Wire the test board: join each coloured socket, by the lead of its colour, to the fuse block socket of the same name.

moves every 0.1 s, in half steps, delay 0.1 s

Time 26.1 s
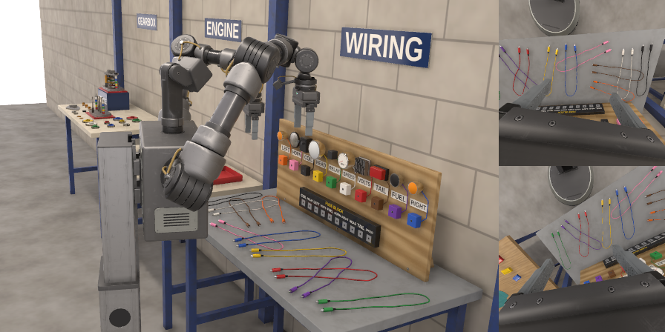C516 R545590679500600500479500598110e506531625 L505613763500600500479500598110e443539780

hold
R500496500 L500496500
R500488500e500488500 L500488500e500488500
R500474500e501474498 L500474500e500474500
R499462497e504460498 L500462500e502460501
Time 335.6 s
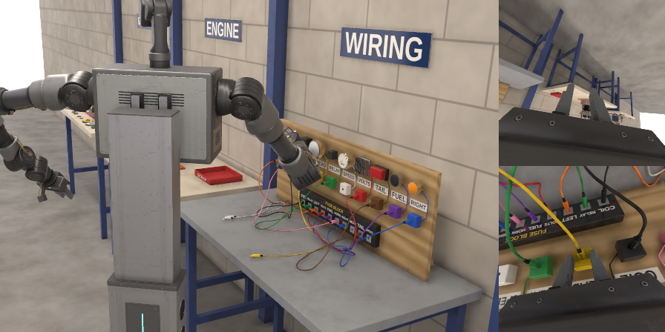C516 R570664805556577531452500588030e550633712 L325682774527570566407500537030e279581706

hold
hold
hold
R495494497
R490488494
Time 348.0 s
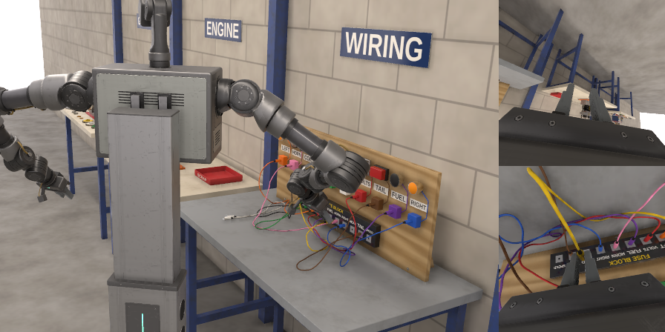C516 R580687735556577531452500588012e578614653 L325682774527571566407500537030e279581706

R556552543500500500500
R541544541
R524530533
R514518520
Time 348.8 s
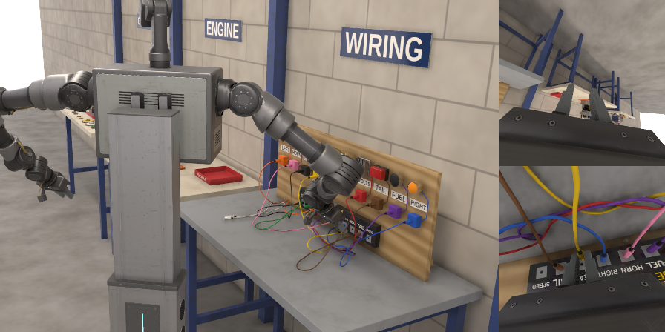C516 R594700746556577531452500588012e576620663 L325682774527570566407500537030e279581706

R505498499
R514496499
R523494500501498498500
R526494504
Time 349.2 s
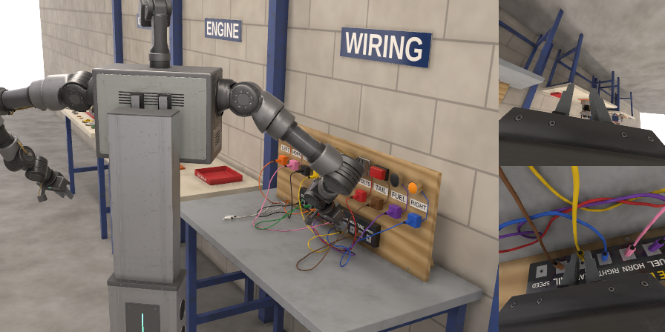C516 R596699746556577531452500588012e576619663 L325682774527570566407500537030e279581706

R526494506
R523496509
R525496513
R527498516
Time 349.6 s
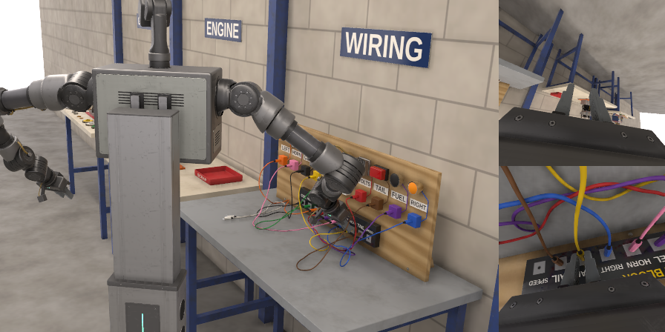C516 R600699747556577532451500587012e577618663 L325682774527570566407500537030e279581706

R529498517
R528496515
hold
hold
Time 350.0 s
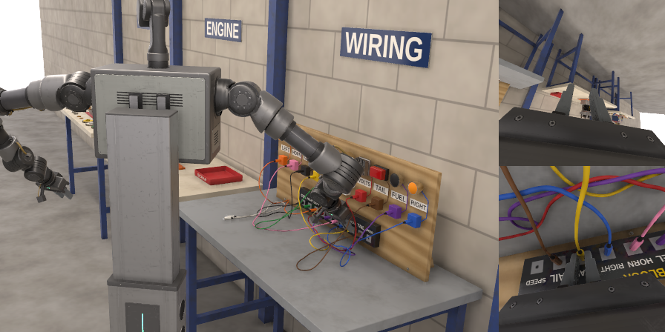C516 R601699748555578531451500587012e577619664 L325682774527570566407500538030e279581706

hold
hold
hold
R510498503
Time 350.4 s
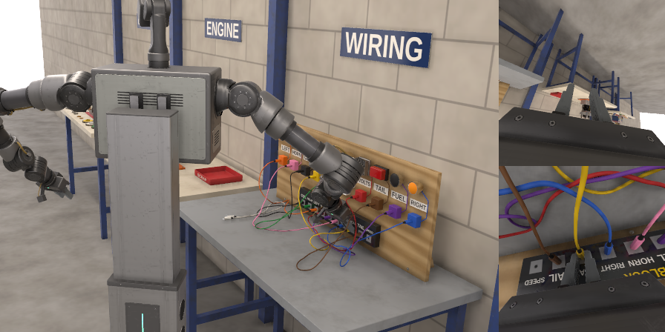C516 R602699748555578531451500587012e577619664 L325682774527570566407500537030e279581706

R500500500
R498500499
R497500498
hold
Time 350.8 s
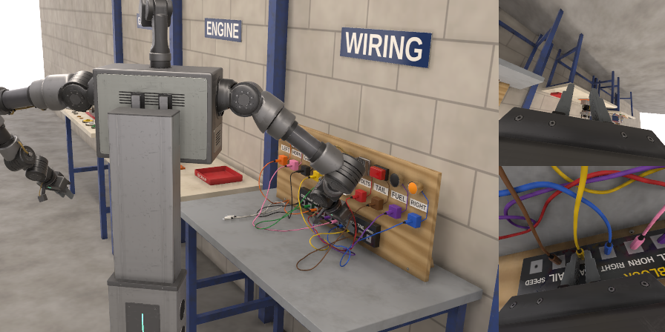C516 R602699748556576532451500587012e577619663 L325682774527571566407500537030e279581706

hold
hold
R498500499500500500518
hold
hold
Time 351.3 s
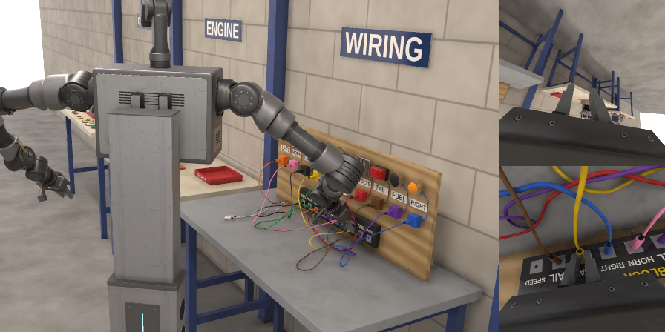C516 R602699748557576532451500587012e577619663 L325682774527571566407500537030e279581706

hold
hold
hold
R497498498
R493492496
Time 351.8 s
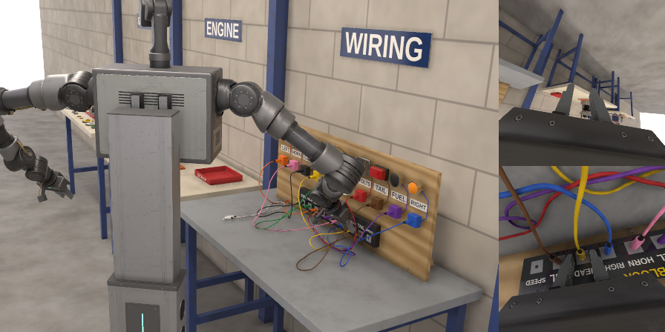C516 R601699748556576532451500587030e577619663 L325682774527571566407500537030e279581706

R483480490e507486492
R469466482e512478484
R449454472
R432448462
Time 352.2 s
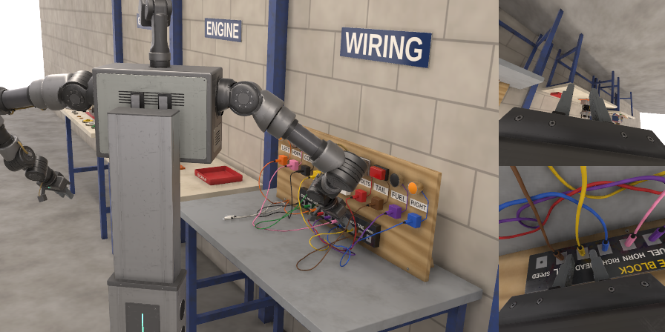C516 R597694745556576532451500587030e578616662 L325682774527570566407500537030e279581706

R421442457
R413440455
R416442466499498502500
R423446480497494501500
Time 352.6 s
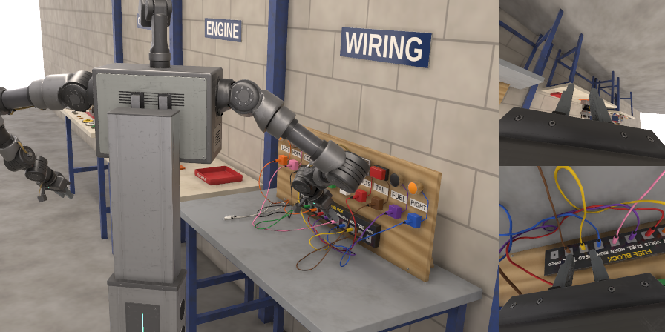C516 R581683737556576532451499587030e578614654 L325682774527570566407500537030e279581706

R434452498495488501500e332652446
R435458519490480501500e302652484
R432470536486472503500
R429478553486466503500
